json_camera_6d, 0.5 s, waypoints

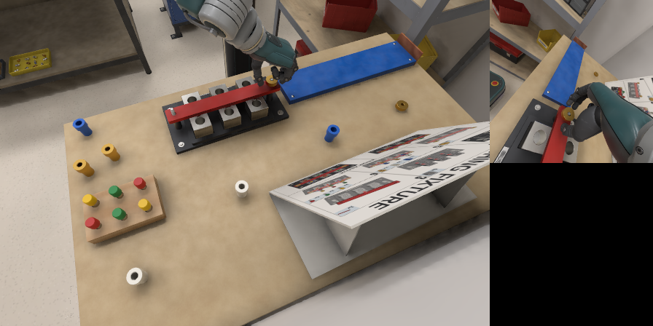R 64 -205 616, 0 46 89, 96 -24 13, 37, tips 15 21 125, 24 73 125, 6 73 125, -10 40 66, -21 39 60. Base. Camera 1386, 0 -46 -89
{"arm": {"position": [0.064, -0.205, 0.616], "rotation": [-0.274, -0.854, 0.442, 0.962, -0.244, 0.125], "gripper": 0.037, "thumb": [0.015, 0.021, 0.125], "index": [0.024, 0.073, 0.125], "middle": [0.006, 0.073, 0.125], "ring": [-0.010, 0.040, 0.066], "little": [-0.021, 0.039, 0.060]}, "base": [0.000, 0.000, 0.000]}

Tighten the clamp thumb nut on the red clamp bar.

{"arm": {"position": [0.065, -0.205, 0.617], "rotation": [-0.958, -0.255, 0.129, 0.286, -0.849, 0.445], "gripper": 0.037, "thumb": [0.015, 0.020, 0.124], "index": [0.024, 0.073, 0.125], "middle": [0.006, 0.073, 0.125], "ring": [-0.010, 0.040, 0.066], "little": [-0.021, 0.039, 0.060]}, "base": [0.000, 0.000, 0.000]}
